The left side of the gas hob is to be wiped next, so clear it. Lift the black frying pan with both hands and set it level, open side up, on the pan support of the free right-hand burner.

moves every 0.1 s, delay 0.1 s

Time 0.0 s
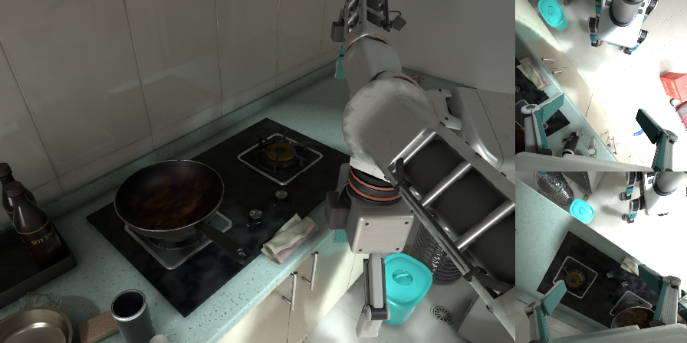C538 R551606462500600500503500400144e548576385 L531618335500600500503500400144e559559255

hold
R500503500 L500503500
R499510500e498506498 L499510500e499504500
R498519500500500499500e494517499 L499520500500500499500e497511499
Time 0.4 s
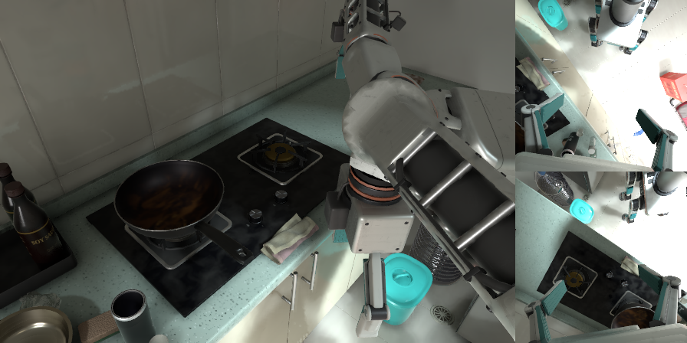C538 R551606462500600500503500400144e548577385 L531618335500600500503500400144e558559255

R498528500e490529500 L498530500e494519499
R498536500500500498500e486539502 L498537500500500498500e490525497
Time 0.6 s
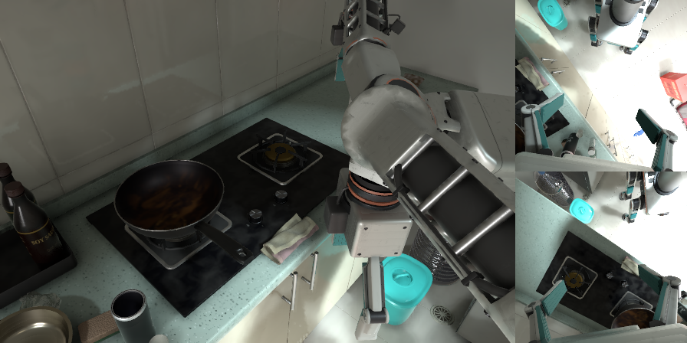C538 R551609462500600500503500400144e548579385 L531621335500600500503500400144e558560255

R498534500e485540504 L498534500e489526497
R499530500e485538505 L500530500e488525497
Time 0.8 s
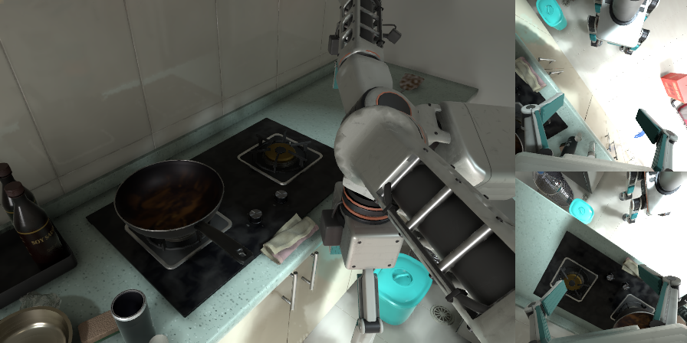C538 R551615462502600500503500400144e546585385 L530627335501600500503500400144e557564255

R499525500e485533505 L500525500e489523497
R500526500e484534506 L500526500e487524496
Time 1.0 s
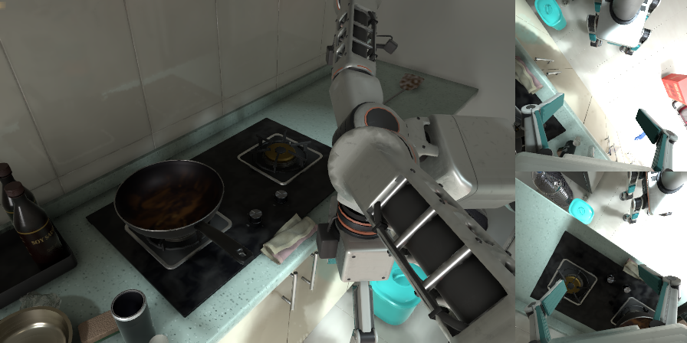C538 R550620462502600500503500400144e543592386 L530633335502600500503500400144e555569254

R499526500e483534506 L500527500e486525496
R500525500e483532506 L500526500e486524496
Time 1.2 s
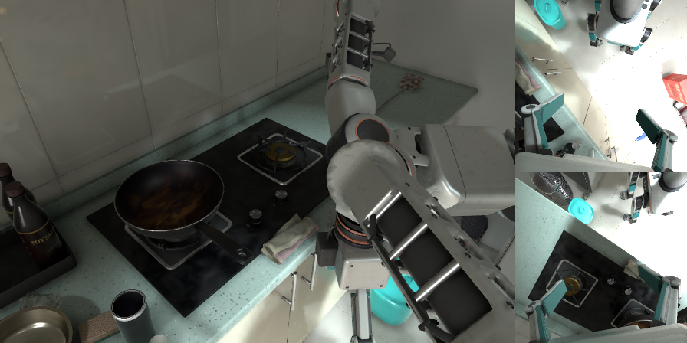C538 R550624462502600500503500400144e540597387 L530637335502600500503500400144e553573254

R501523500e483530507 L500523500e487522496
R502520500e483527508 L501518500e488519496
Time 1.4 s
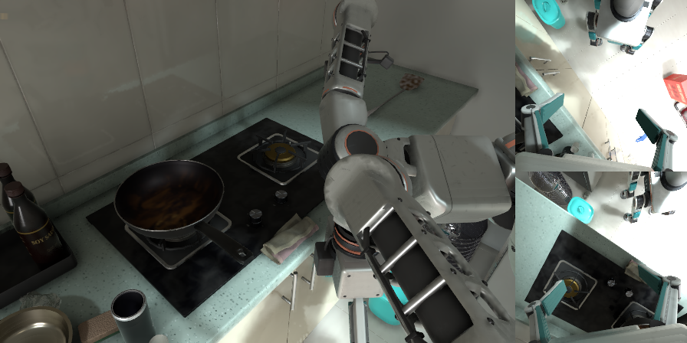C538 R550629462502600500503500400144e538603388 L530641335502600500503500400144e550577253

R503514500500500501500e484520508 L502512500500500501500e490516497
R502506501500500502500 L502504500500500502500e494508498
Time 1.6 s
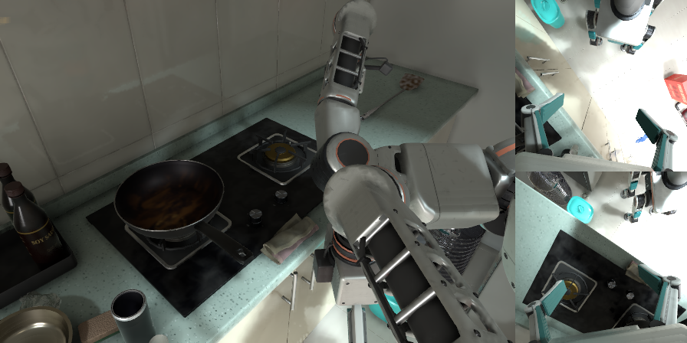C538 R551633462502600500503500400144e533609390 L531645335502600500503500400144e547582252

R502500500 L502499500e499501498
hold
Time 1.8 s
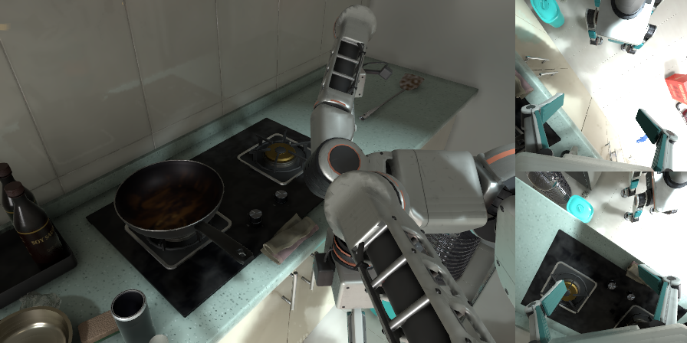C538 R551634462501600500503500400144e532609391 L531646335501600500503500400144e547582252

hold
hold
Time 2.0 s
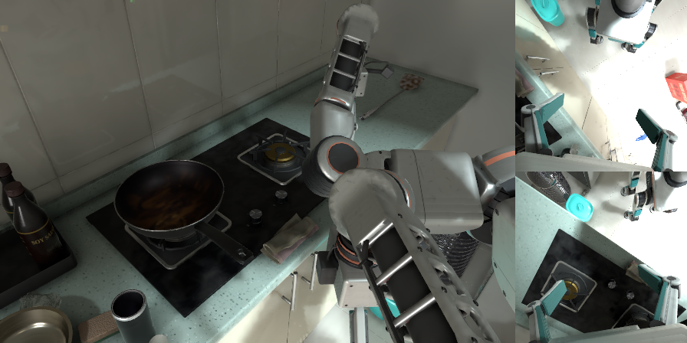C538 R552633462499600500503500400144e533609390 L531645335499600500503500400144e547581252

hold
R499501500500499500460 L499501500500500500460
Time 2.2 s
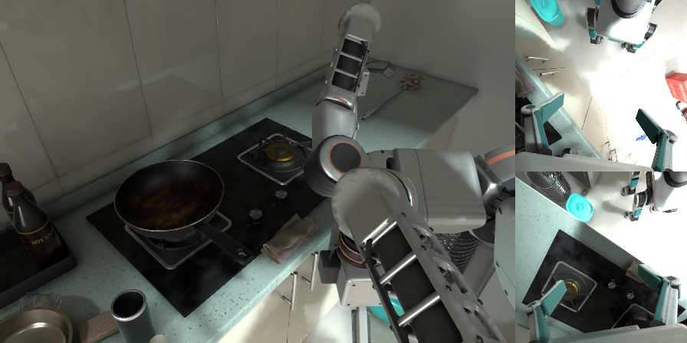C538 R551633462500600500503500400144e533609390 L531645335500600500503500400144e547582252

R496500501501497501460 L500500499502498499460
R490500502502493501460 L499502498505496499460
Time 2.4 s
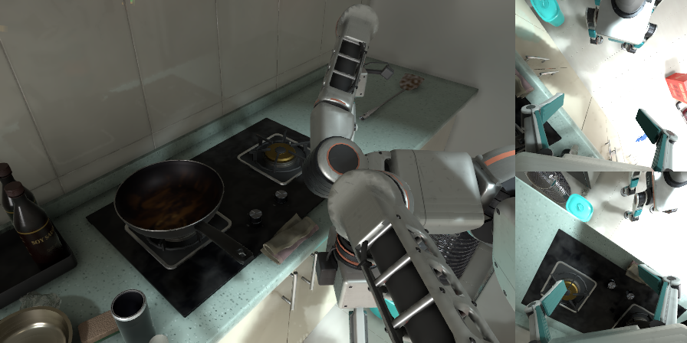C538 R551634462500600500504500400144e532609390 L531646335500600500503500400142e547582252

R483501504504488502460 L497504497509494498460
R478500504505484502460 L496504497513493498478
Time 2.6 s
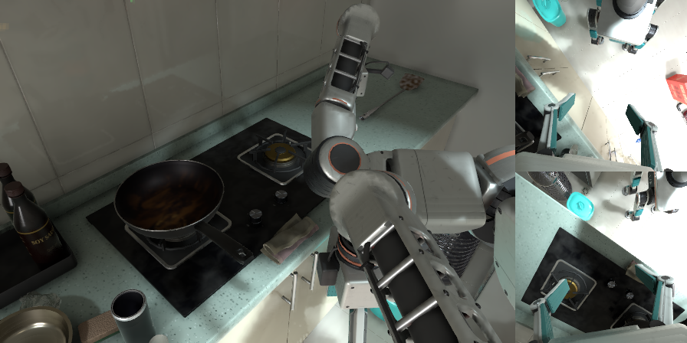C538 R550634462499600501506501400125e532610390 L531646334500600502505502400102e547583250

R475499505506481504466 L496503497516492498500
R471500505506479504500 L496504496519492497500
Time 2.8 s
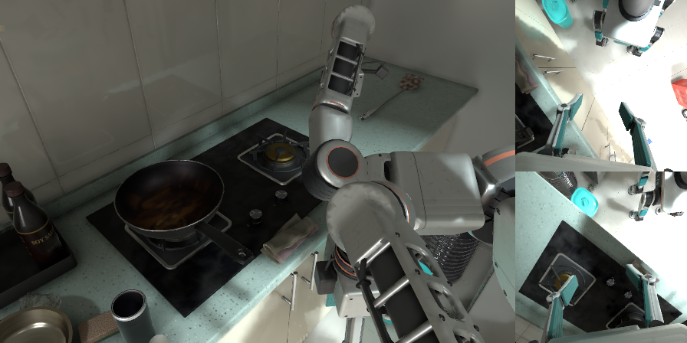C538 R547634463498600503515504401104e532611389 L530646334501600509509508401080e545585245

R469501506506478505500 L494505497520493497500
R468501505506477505500 L494504497522493497500
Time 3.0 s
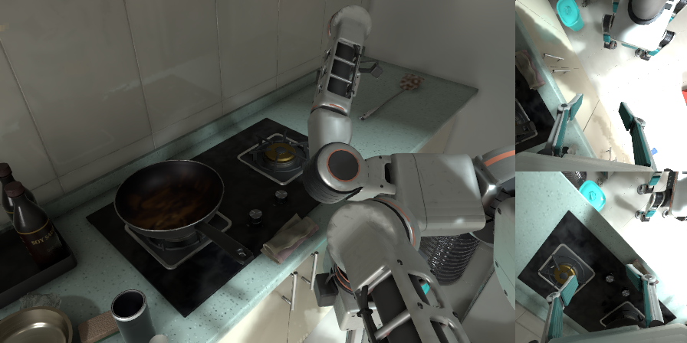C538 R541633464495600507529508405102e532613388 L530647333502598522515521403080e543593235

R469501505507477505500 L495503499522494497500
R470501505507477505500e499506495 L495503499523494497500
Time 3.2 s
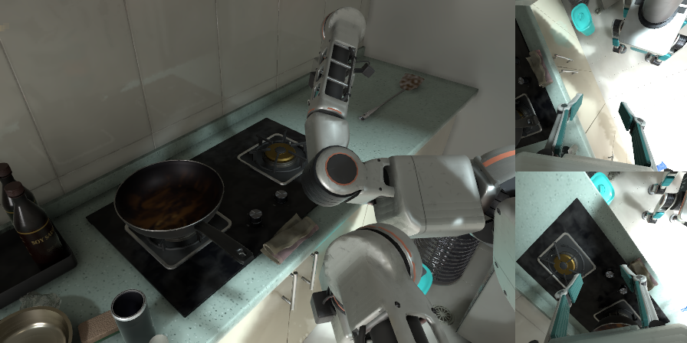C538 R537634465492599509538511408072e532613388 L529648333502595530518530406080e543596231

R469501505507477505500 L494504500523495497500
R469501505507477505500 L494504500524496496500
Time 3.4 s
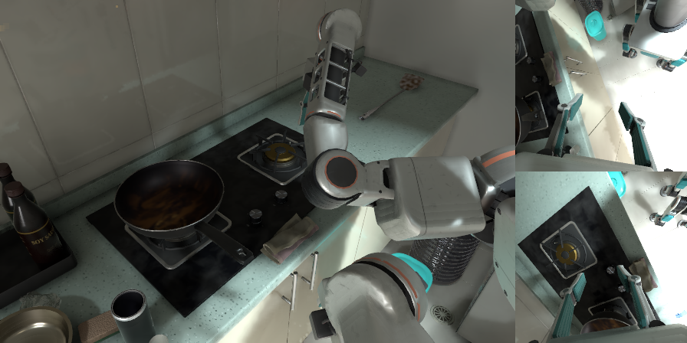C538 R532634465488599511550516415070e532615388 L528648333503590543522541411080e543603224

R470501505507477505500 L494503501524497495500
R471501505507477505500e500505498 L494502502524497494500
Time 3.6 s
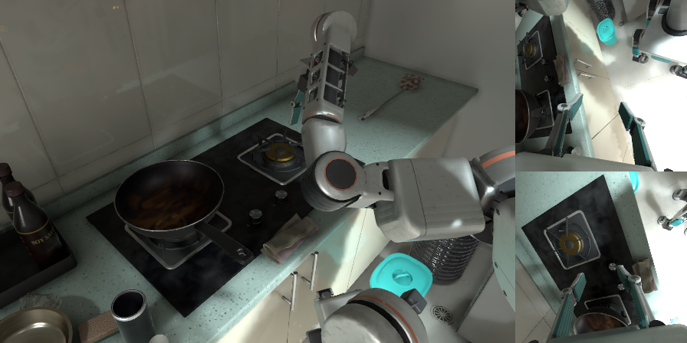C538 R527634466484598513560520423070e532615387 L527649333503584554525552418080e543611217

R471502505507477505500 L494503502524497494500
R471502504507477505500 L494503503524497493500
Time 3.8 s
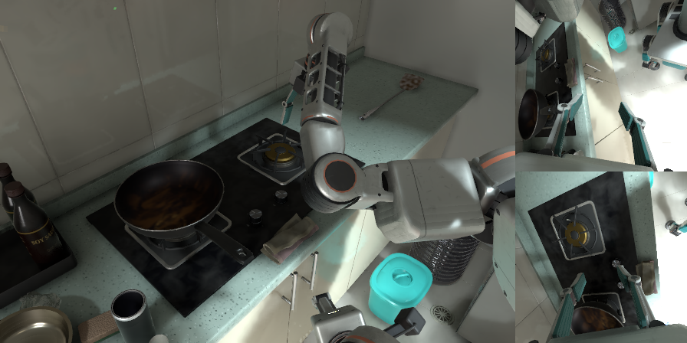C538 R521634467478597514571526435070e532616387 L526649333505573568529564429080e545624209

R471503504507477505500 L494503503523498493500
R471503504507478505500 L493503504523499492500
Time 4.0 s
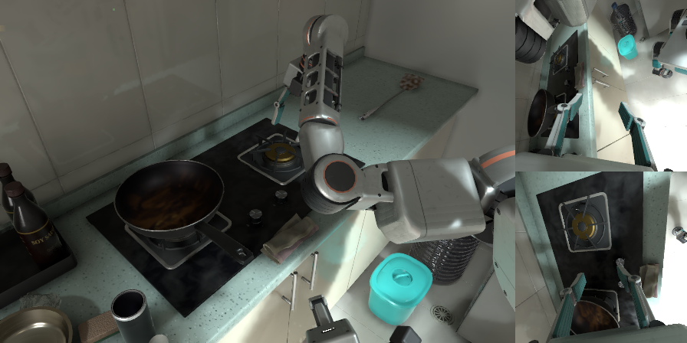C538 R517634468475596515577529443070e531617387 L525649334506566575531570436080e546628207

R471503504507478505500 L493502505523499491500
R472503503507477505500e499501502 L493502505523499490500
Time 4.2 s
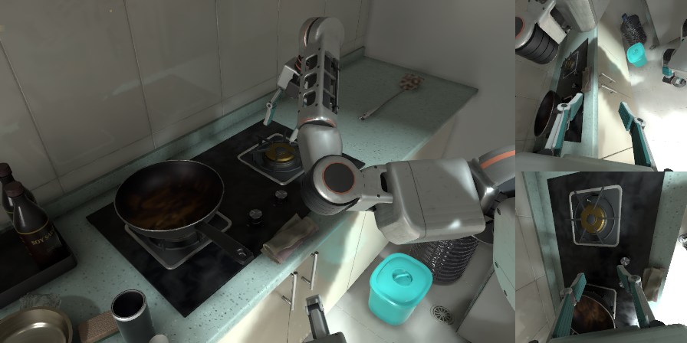C538 R512635468471594515583533455070e531618387 L524650334508555583535576446080e548637205

R472503503507477505500e500497500 L493502506522499489500
R472503502506477505500 L493502506521499489500
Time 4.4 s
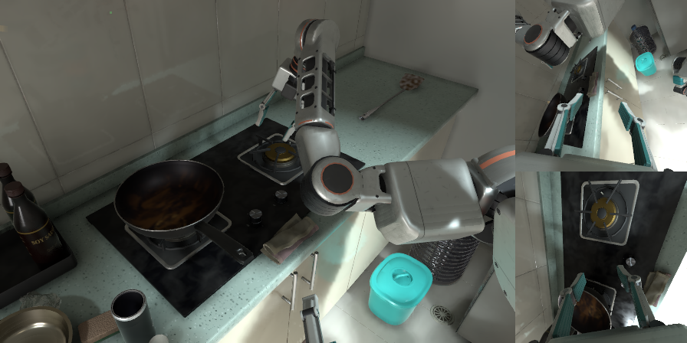C538 R508635469466593514587537467070e531619388 L523650335511544589540581456080e551646204

R471502502507477505500 L493502507520499488500
R472503502507477505500 L493502507520498487500
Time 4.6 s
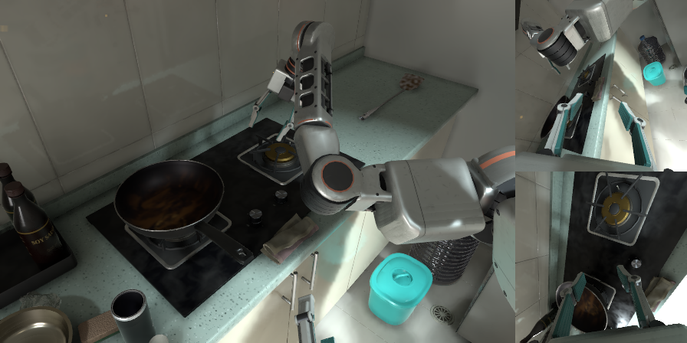C538 R503636470462592513590540481070e531618388 L522650336513532594545582466080e553654204

R472503503507477505500 L492502508519498487500
R473504502506477506500 L492503508518498486500
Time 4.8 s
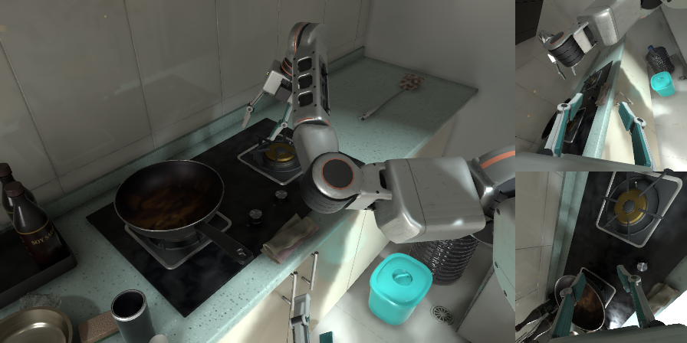C538 R497636470457590510590543498070e531618390 L520651338514517598553582478080e556666207

R474504503506477506500 L492502510516498486500
R474504502507478505500e500496508 L492503510515497485500
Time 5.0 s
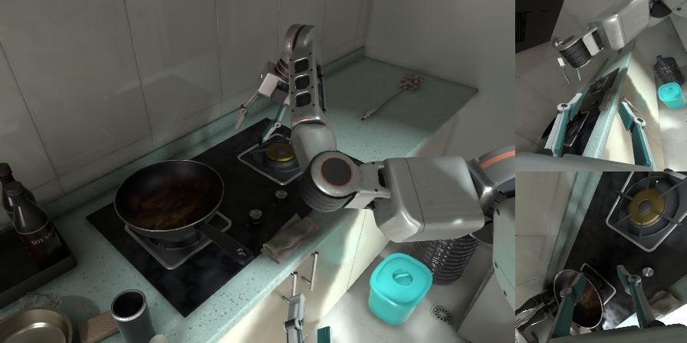C538 R494637470455589508589545508070e531617390 L519651339514509599558580485080e557669208

R473505501507477505500 L491502511514496485500
R473505501507477505500 L491502511513496484500
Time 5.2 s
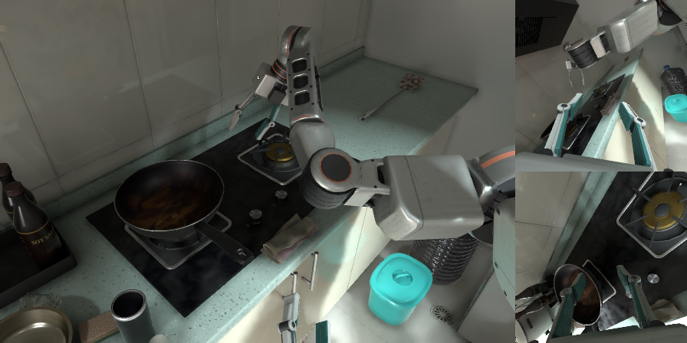C538 R489637471451587505586547521070e531617392 L518651340513499599565576492080e559675211

R474505502507477505500 L491502511512495484500
R475505502507477505500 L491502512511494483500
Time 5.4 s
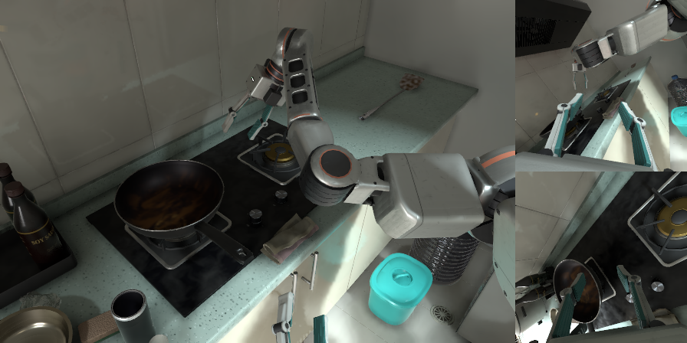C538 R485638471449586502581548534070e531616394 L517651342510491599571570499080e561680214

R475505501507477505500 L491503513509492483500
R475505500507478506500 L491503514508491483500
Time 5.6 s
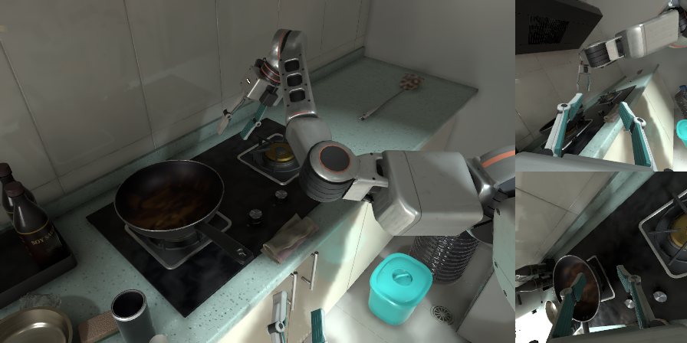C538 R481639471446584498574548546070e531616396 L515652344506484598578563506080e564685217

R475506500506478506500 L490503515506490482500
R475506500506477505500 L490503515505489482500
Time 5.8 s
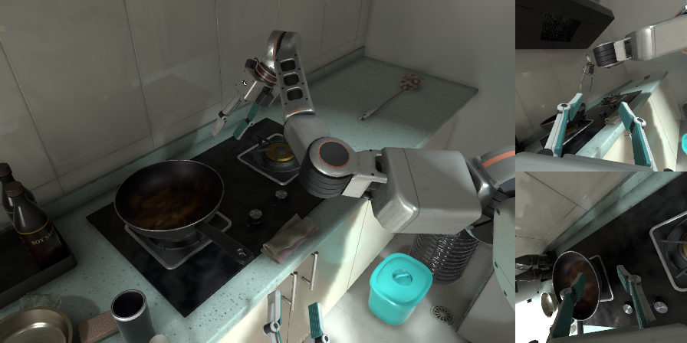C538 R476640471445583494566548557070e531615399 L514652346500479598583555512080e566688220

R476506501506477505500 L489503515503487481500
R477506500507478505500 L490503516502486481500
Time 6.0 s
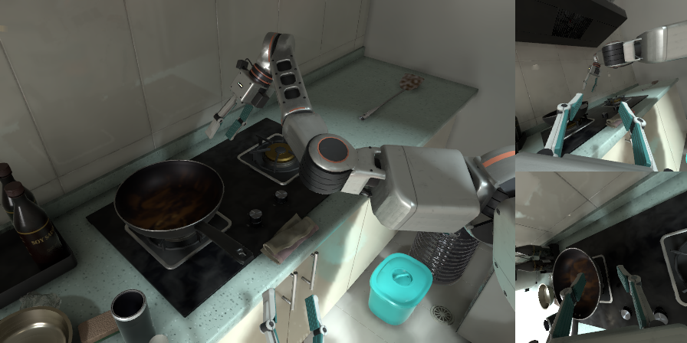C538 R472641471443582489557548567070e531615402 L512653349492476597587545519080e567690221

R478506500506479505500 L490502516501485481500
R479506500506480505500 L490502515500484482500e461442482
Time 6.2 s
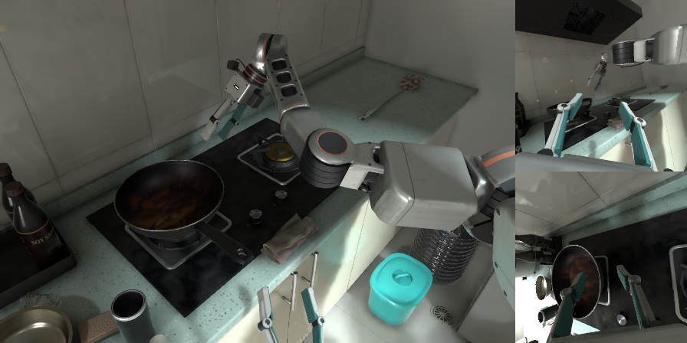C538 R468642472443581485546547576070e532614406 L510653352482477596590535526080e566689220

R480506500506481505500 L490501514499483483500e454428487
R482506500505482504500 L488504512498482483500e456430498
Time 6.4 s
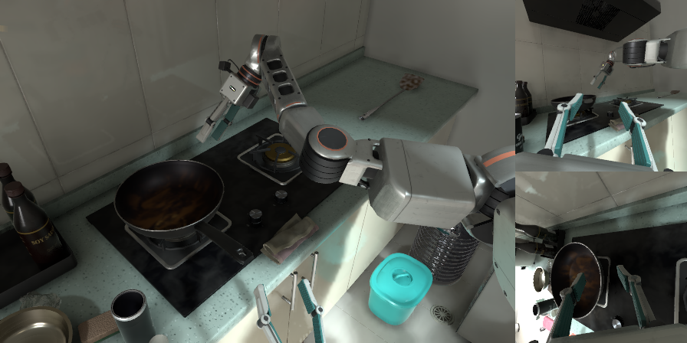C538 R465643472443580481535545582070e532614409 L509653355472479593591525533080e561682218

R483505499505483504500 L488506510496481483500e463442510
R484505500505484504500 L488506510495481484500e471457519
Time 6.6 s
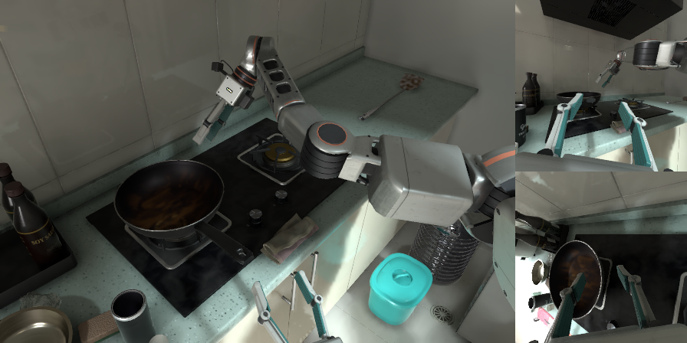C538 R461644471444579476523542588070e533614415 L507653358458483589589514544080e551666217

R486505500504486504500 L491506510495482485500e477471524
R488503500503488503500 L493505509495484487500e483481526
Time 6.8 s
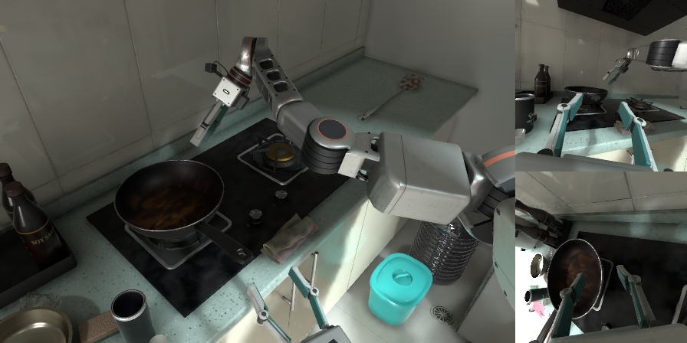C538 R459645471445579474516541590070e534614417 L505654359450488586586509551080e548663219

R491503499503491502500 L495504508496488490500e488489523
R493502500502494502500 L496502506497491492500e492494519
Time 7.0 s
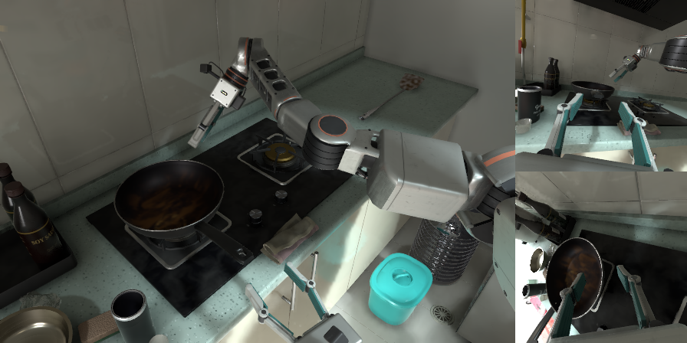C538 R457646471445579471508539592070e535614420 L504655361442494581581504559080e545659223

R496501499501496501500 L498501503498494495500
hold
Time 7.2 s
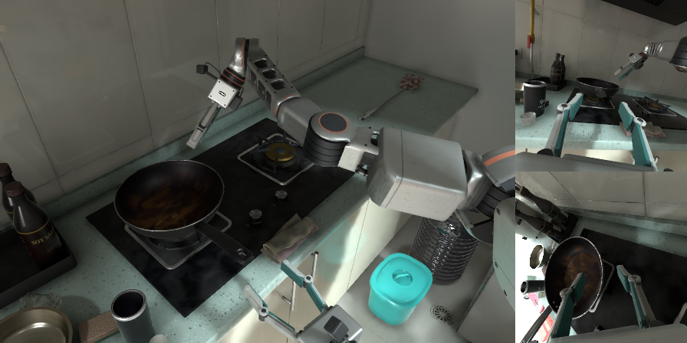C538 R455646471446579470504538592070e535614422 L503655362437499577577501563080e544658227

hold
hold
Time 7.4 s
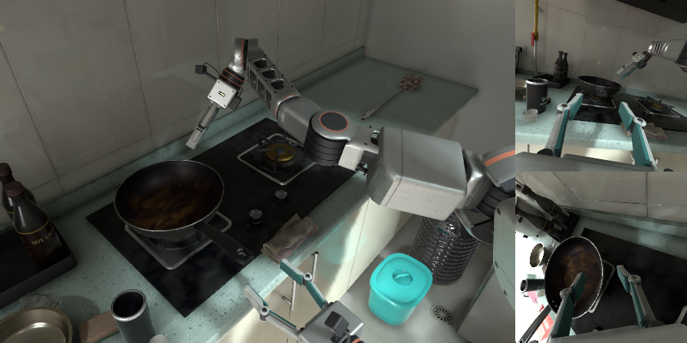C538 R455646471446578469502538593070e536614423 L503656362435501576576500565080e543658228

hold
R493508497 L493500507
